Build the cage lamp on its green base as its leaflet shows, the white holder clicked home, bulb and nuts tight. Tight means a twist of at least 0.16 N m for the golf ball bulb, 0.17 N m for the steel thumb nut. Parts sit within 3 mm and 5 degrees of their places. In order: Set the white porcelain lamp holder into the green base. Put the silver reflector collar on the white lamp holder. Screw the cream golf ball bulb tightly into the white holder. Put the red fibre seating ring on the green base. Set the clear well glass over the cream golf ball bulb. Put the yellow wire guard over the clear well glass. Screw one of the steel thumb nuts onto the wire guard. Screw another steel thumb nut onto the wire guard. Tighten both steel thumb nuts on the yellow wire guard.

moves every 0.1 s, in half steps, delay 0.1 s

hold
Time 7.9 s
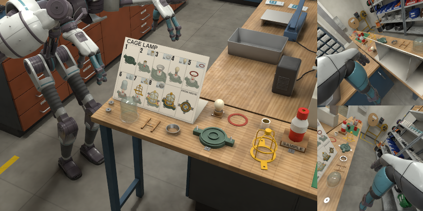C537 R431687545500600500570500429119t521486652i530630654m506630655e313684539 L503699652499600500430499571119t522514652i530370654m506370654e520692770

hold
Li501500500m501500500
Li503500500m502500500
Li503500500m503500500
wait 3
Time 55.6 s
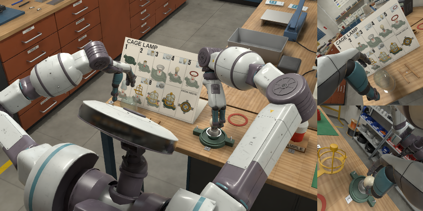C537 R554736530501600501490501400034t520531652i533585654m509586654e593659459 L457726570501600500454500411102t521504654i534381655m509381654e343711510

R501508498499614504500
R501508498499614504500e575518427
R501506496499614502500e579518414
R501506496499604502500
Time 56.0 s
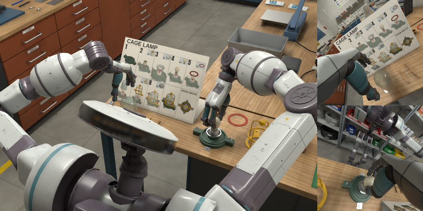C537 R554736530501600500422501437034t521531652i533585654m509586654e604661448 L457726570501600500454500411102t521504654i534381655m509381654e343711510

R501506498501584504500t504517497e559514423
R500506500501556504500e548526443
R502506501501528504500
R500506500501508503500
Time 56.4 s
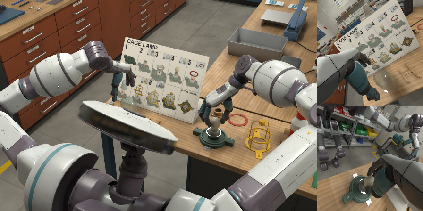C537 R554736530501600499400501492034t521531653i533585654m509586654e616663434 L457726569501600500454500411102t521504654i534381655m509381654e343711510

hold
hold
R501506498t502513497i499494499m500493498
R501504498t501505499i500498500m500497499
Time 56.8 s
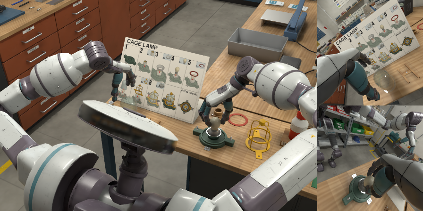C537 R554736530500600500400500495034t521531653i533585654m509586654e617664433 L457726570501600500454500411102t521504654i534381655m509381654e343711510

Rt500499500i500501500m500501500
R500504500500496500500
R499504502500478500500t500499500i500501500m500501500
R499504504500454500500i500501500m500501500
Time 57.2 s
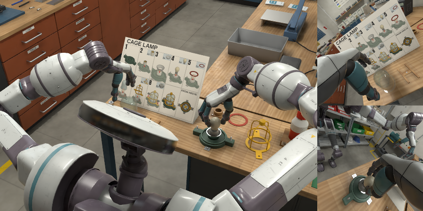C537 R554736530500600500400500493038t521529653i533587654m509588654e617664433 L457726570501600500454500411102t521504654i534381655m509381654e343711510

R498504506500422500500t500497500i500503500m500502500
R498504506500400500500t500494500i500505500m500505500
R496502505498388499500m500506500e435518594
R497500503499386497500m500503500
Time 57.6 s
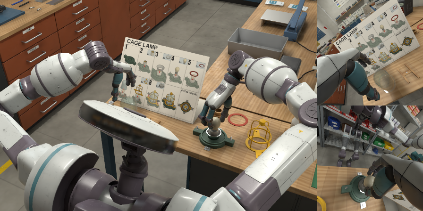C537 R554737530499600501419500441046t521525653i533591654m509592654e611669445 L458726570500600500454500411102t521504654i534381655m509381654e343711510

R495498502499384497500t500499500m501500500e435500570
R497498501499384497500e438484556
R496498501499384497500m500499500e435452539
R496498501501386496500e436428524
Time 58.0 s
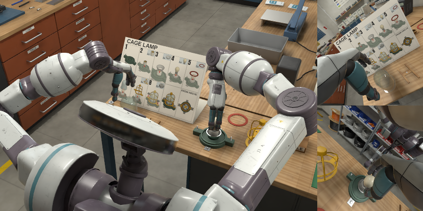C537 R554737531498600500486500401049t521523653i533592654m509593654e599670458 L458726570500600500454500411102t521504654i534381655m509381654e343711510

R496498499501386496500e451428506
R498496499501386496500e463428491
R498498499501386498500e484444479
R498498499501384498500
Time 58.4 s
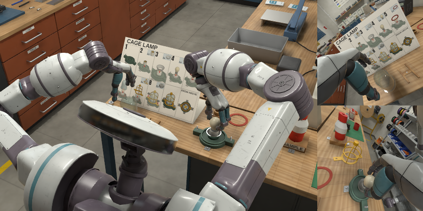C537 R554737531499600500560501420049t521523653i533592654m509593654e590656460 L457726570501600500454500411102t521504654i534381655m509381654e343711510

R499498497501384498500e528474457
R499498497503384499500e549488445
R499498497503386499500
R501498498502386501500
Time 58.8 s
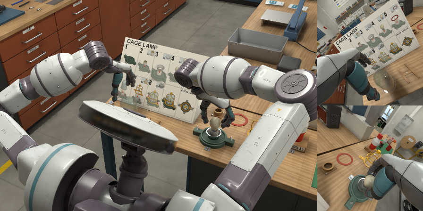C537 R553737530499600499599500488049t521523653i533592654m509593654e595651452 L457726570501600500454500411102t521504654i534381655m509381654e343711510

R499498497502386501500e590540419
R501498498504386501500
R501500498503386503500
R501496498503386503500
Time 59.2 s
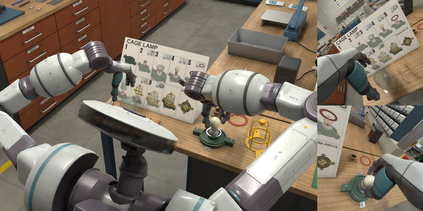C537 R554737530500600499579501562049t521523653i533592654m509593654e611657438 L457726570501600500454500411102t521504654i534381655m509381654e343711510

R501498496503392503500
R503498497503400503500e558550414
R503498499503408503500t500503500i500497500m500497500
R502498501503416503500t500504500i500496500m500496500
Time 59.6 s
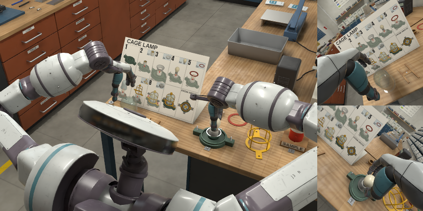C537 R554737530501600499518501598049t522523653i533592654m509593654e624666420 L458726570501600500454500411102t521504654i534381655m509381654e343711510

R502498501503422503500t500504500i500496500m500496500e525540466
R502498501503428503500t500504500i500499500m500501500
R502498501501436503500t500503500i500501500
R502498501501454503500t500503500
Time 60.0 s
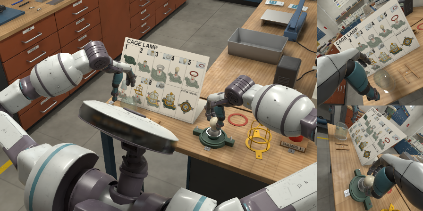C537 R554736530501600500465500594042t522528653i534589654m509591654e630674413 L458726570501600500454500411102t521504654i534381655m509381654e343711510

R501498503t500503500
Rt500499500i500499500
Rt500504500i500497500m500497500
R500500500499514502500t500510498i500494499m500494499
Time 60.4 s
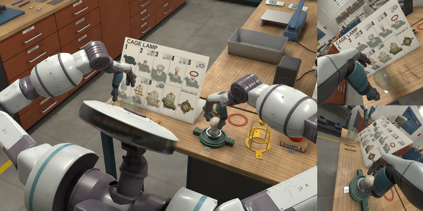C537 R554736530500600500452500588041t522529653i534590654m509592654e631678413 L458726570501600500454500411102t521504654i534381655m509381654e343711510

R500502500500534500500t501516496i499492498m500492498e492472499
R498502499500554500500t501515496e493478502
R496502501500566500500t502516496i499492498m500492498e497508516
R497502501500574500500e498532531
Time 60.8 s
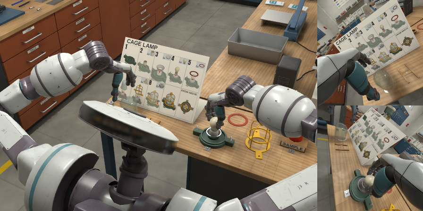C537 R554736530499600500477500597036t521532652i534587654m509589654e630675413 L457726570501600500454500411102t521504654i534381655m509381654e343711510

R499502502499580497500t503515497i499492499
R499502502499588497500
R497502501499596497500
R497502503499604497500
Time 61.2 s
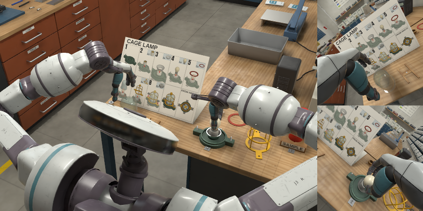C537 R554736530498600500534501594035t522532653i534587654m509588654e628676420 L457726570500600500454500411102t521504654i534381655m509381654e343711510

R499504504499610497500
R499504504497612497500e426470607
R499504502497614497500e414448599
R499504502495614496500e401422588
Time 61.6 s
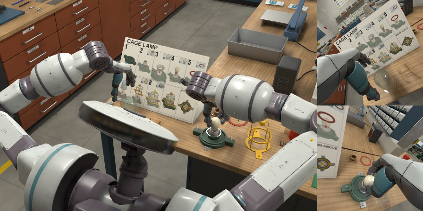C537 R553736530497600501590502544035t521532653i534587654m509588654e617671438 L457726570500600500454500411102t521504654i534381655m509381654e343711510

R499504502495614496500e401426577
R499504502495614496500e405436566
R502504501497614497500e421460557
R502504501496614499500
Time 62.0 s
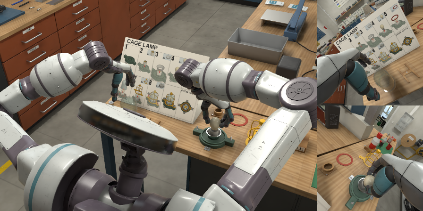C537 R553737531499600501594501467035t521532653i534587654m509588654e598657453 L457726570500600500454500411102t521504654i534381655m509381654e343711510

R502504501496614501500e470518538
R502504501496612501500
R502504501496612501500e494522517
R501504498497614501500
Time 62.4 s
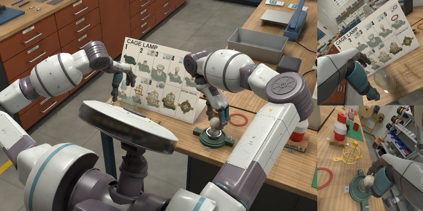C537 R554737531500600501543501409035t521532653i534587654m509588654e591658460 L457726570501600500454500411102t521504654i534381655m509381654e343711510

R501504498497614501500
R503504499499614504500t504516496m500494498
R503504499499614504500
R501504498499614504500
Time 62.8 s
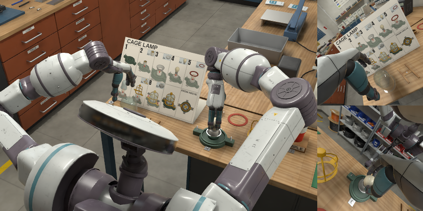C537 R554737531501600501465501406035t521532653i534587654m509588654e595662458 L457726570501600500454500411102t521504654i534381655m509381654e343711510

R501504498499614504500
R501504498501614504500
R501502498501606504500e574512410
R501502498501586504500e565518419
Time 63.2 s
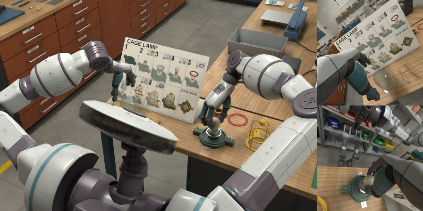C537 R554737531502600499409501459035t522532653i534587654m509588654e607661446 L458726570501600500454500411102t521504654i534381655m509381654e343711510

R501502498502562505500
R498502499503532503500
R498502499
R498502499501502503500
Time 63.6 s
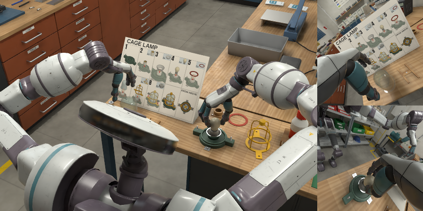C537 R554737530501600500400501495035t522532653i534587654m509588654e616662434 L458726570501600500454500411102t521504654i534381655m509381654e343711510

hold
Rt502514497
Rt501506499i499497500m500497500
R498500499t500499500i500501500m500501500
hold
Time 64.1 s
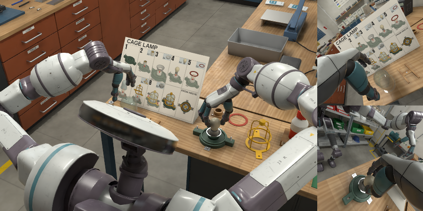C537 R554737530500600500400500496037t522531653i534587655m509588654e616663433 L457726570501600500454500411102t521504654i534381655m509381654e343711510

R499500502500498500500i500501500
R499502502500484500500t501500500i500501500m500501500
R499502502500462500500t500499500i500502500m500502500
R499502502500432500500t500496500i500505500m500505500
R499502504500406500500t500496500i500503500m500503500
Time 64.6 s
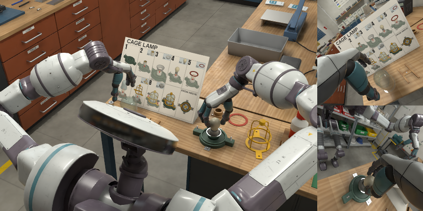C537 R554737530500600500401500484040t523529653i534589655m509590654e615664436 L458726569501600500454500411102t521504654i534381655m509381654e343711510

R497502503498390499500t500496500m500501500e438518591
R497500503499386497500t499497500
R495498502499386497500
R497498501499386497500e441496560
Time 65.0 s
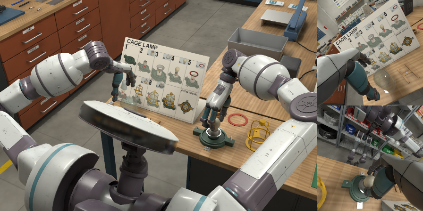C537 R554737531499600501435500424047t522525653i534592655m509593654e605669452 L458727570500600500454500411102t521504654i534381655m509381654e343712510

R498502499499386497500t500499500e440470544
R497500501499386496500m500500501e435436528
R496498499499386496500e444430514
R496496499501386496500e469446498
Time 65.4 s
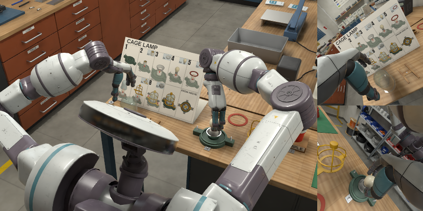C537 R554738531498600500509501400049t522524653i534592655m509593654e594664461 L458726570500600500454500411102t521504654i534381655m509381654e343712510

R499498497501386498500
R501500498501384498500e512472472
R501500498501384498500
R499498497503386499500e535472449
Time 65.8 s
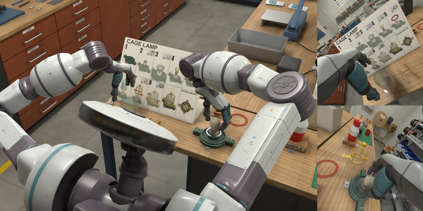C537 R554737531499600499578501437049t522524653i534592655m509593655e592656458 L457726570501600500454500411102t521504654i534381655m509381654e343711510

R497498497502386501500e553490440
R499498497502386501500
R501500498502386501500
R501500498504386501500e591546411
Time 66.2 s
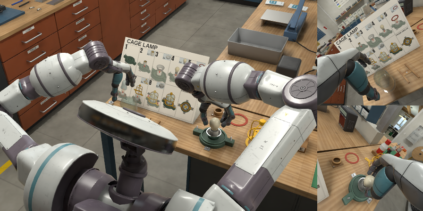C537 R553737530499600499599501511049t522524653i534592655m509593655e601653447 L457726570501600500454500411102t521504654i534381655m509381654e343711510

R501498496504386501500e600570404
R504500495503386503500
R505498498503392503500
R503500497503398503500e559548411
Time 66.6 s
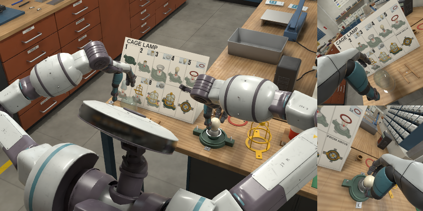C537 R553737530501600498562501579049t522524653i534592655m509593655e619663430 L458726570501600500454500411102t521504654i534381655m509381654e343711510

R501500498503406503500t500502500i500497500m500497500
R502498501503414503500t500505500i500495500m500494500
R504500501502420505500i500495500
R504500501501426504500t500504500i500495500m500494500e520536473
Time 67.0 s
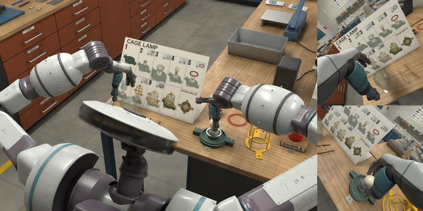C537 R554737530501600499500501600044t522525653i534590655m509590655e628672416 L457726570501600500454500411102t521504654i534381655m509381654e343711510

R503500499501434504500t500503500i500499500m500500499
R500498500501448503500t500499500
R500500500501472503500t500504499i499496499m500497499
Rt500510498i499493498m500492498
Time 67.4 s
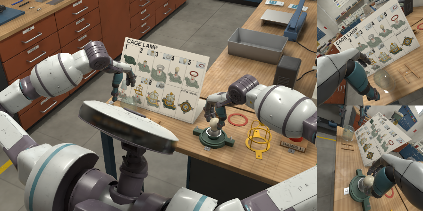C537 R554737530500600500456500590039t522528653i534588655m509588654e631679413 L458726570501600500454500411102t521504654i534381655m509381654e343711510

Rt501514497i499492498m500491498
R501500498500508500500t500510498i499494499m500494498
R501500498500528500500t501511498i499494499e495476496
R501502498500550500500t501512498m500493498
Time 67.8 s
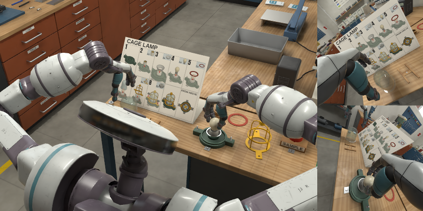C537 R554737530500600500453500588036t522530653i534586654m509586654e631680413 L457726570501600500454500411102t521504654i534381655m509381654e343711510

R498502499498564499500t501514497i499492498e495488509
R498502499498572499500t501515497m500492498e496526528
R498504499500580500500e494534540
R498504499501588498500m500491498
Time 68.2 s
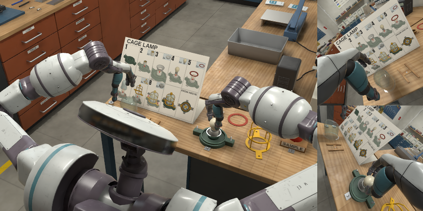C537 R554737530499600499492501600035t521530653i534586654m509586654e630678415 L457726570501600500454500411102t521504654i534381655m509381654e343712510

R497502501499596497500
R497504503499604497500
R497504503499610497500e436462603
R497504503497614497500
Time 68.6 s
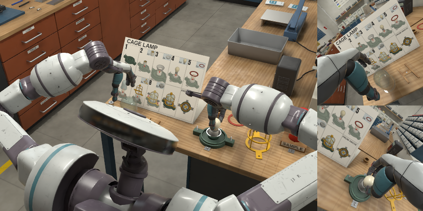C537 R554737530498600500555501584035t521530653i534585654m509585654e624677428 L457726570500600500454500411102t521504654i534381655m509381654e343711510

R497504503497614497500e413442603
R497504501497614497500e403418589
R497504501495614496500e392402576
R499504502495616496500t503516496i499493499m499492497e399424568
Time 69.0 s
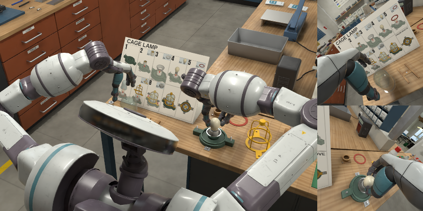C537 R554737530498600501598502520035t521530653i534585654m509585654e609666446 L458726570500600500454500411102t521504654i534381655m509381654e343711510

R499504502497616497500e409444559
R501504503497614497500e431474550
R501504503496614499500
R501504503496614499500e479522531
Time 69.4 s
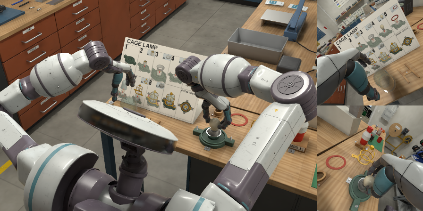C537 R553737530499600501583501444035t522530653i534585654m508585654e592654457 L457726570501600500454500411102t521504654i534381655m509381654e343711510

R504504501498614499500
R502504501498614499500e506520506
R502504501497614501500
R502504501497614501500
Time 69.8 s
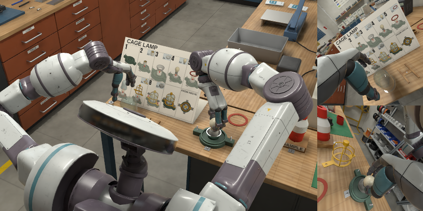C537 R554737531500600501518501402035t522530653i534585654m508585654e590658461 L457726570501600500454500411102t521504654i534381655m509381654e343711510

R503504499499614502500
R504504499499614502500
R503504499499614504500e573518432
R503502499501616504500e583520415
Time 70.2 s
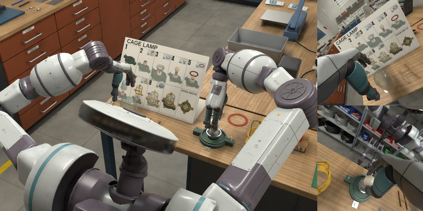C537 R554737531501600500443501418035t522530653i534585654m508585654e599660454 L457726570501600500454500411102t521504654i534381655m509381654e343711510

R503502497501612503500e580514407
R503502497501592503500e566512415
R501502498501568504500e553522434
R501502498501538504500
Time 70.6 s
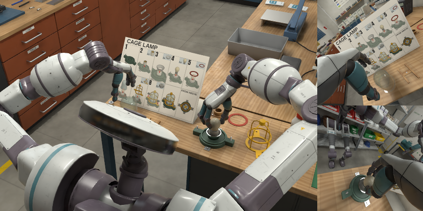C537 R554738530501600499402501478035t522531653i534585654m508585654e613662439 L458726570501600500454500411102t521504654i534381655m509381654e343711510

R501502498501516503500
R500502500
hold
hold
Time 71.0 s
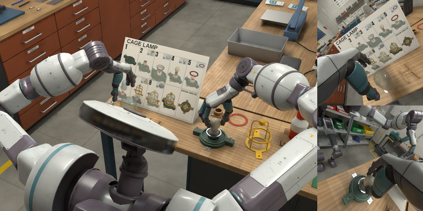C537 R554738530500600500400500495035t522530653i534585654m508585654e617664434 L457726570501600500454500411102t521504654i534381655m509381654e343711510

Rt501508499i499496499m500496499
R500500500t499500500i500499500m500499500
Rt500499500i500501500m500501500
R500500500500496500500
R500502500500478500500t500499500i500501500m500501500
R500502500500454500500i500501500m500501500
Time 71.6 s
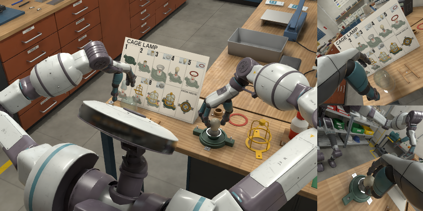C537 R554737530500600500400500494038t522529653i534587655m508587654e617664434 L457726570501600500454500411102t521504654i534381655m509381654e343711510

R499502502500424500500t500495500i500505500m500505500
R499502504500400500500t500494500m501506500
R499500504500388500500t500495500m501505500
R497500503499386497500t500499500m501502500e433506582
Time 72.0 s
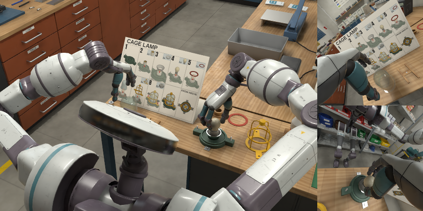C537 R554738530499600501414500449046t522525653i534591655m508591654e611669445 L458726570500600500454500411102t521504654i534381655m509381654e343711510

R497498501499386496500
R496498501499386496500m500499500e437484558
R497498501499386496500e435450539
R497498501499386496500e434426525
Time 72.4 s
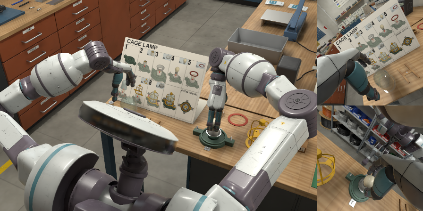C537 R554738531498600501476500403049t522523653i534592655m509593654e600670458 L457726570500600500454500411102t521504654i534381655m509381654e343711510

R498496499499386496500e455436507
R497498497501386496500e467434492
R499500497501386498500e482438479
R501498498501386498500
